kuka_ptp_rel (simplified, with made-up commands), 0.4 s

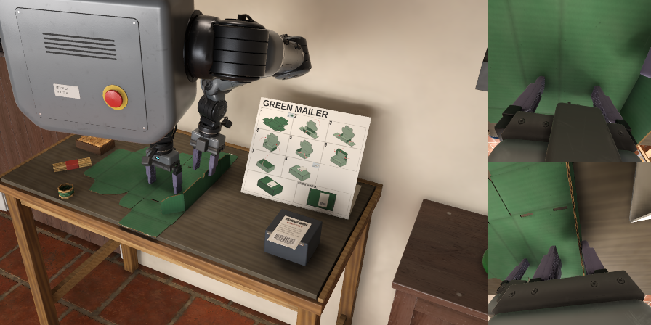R joints 71 13 -110 75 -58 -5 -16, 450 -38 79, -7 12 -99, -22 -97 -10, 45. L joints 57 19 -98 80 -65 -27 128, 402 78 30, 0 0 -100, -32 -95 0, 93. Torso joints 572. Base. Camera -844 -468 927, 83 19 -52, 24 -97 2

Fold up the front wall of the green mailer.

R: PTP_REL {A1 -2.97, A2 -1.31, A3 -1.17, A4 -5.54, A5 2.77, A6 1.38, A7 -3.35}
R: GRIP(43.6)
L: PTP_REL {A1 -0.02, A2 0.08, A3 -0.01, A4 0.11, A5 -0.02, A6 -0.03, A7 0.04}
L: GRIP(94.0)
